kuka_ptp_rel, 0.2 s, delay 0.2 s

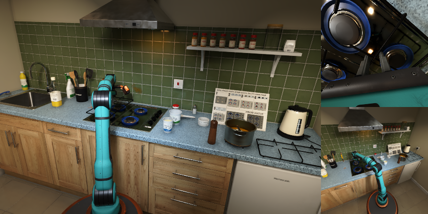R joints -45 11 83 0 86 70, 570 505 82, 0 0 -100, 43 90 0, 27. Base. Camera -557 -875 720, 75 56 -36, 60 -80 3

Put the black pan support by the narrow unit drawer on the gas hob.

PTP_REL {A1 -0.07, A2 0.08, A3 1.55, A4 0.00, A5 -1.64, A6 0.07}
GRIP(0.2)
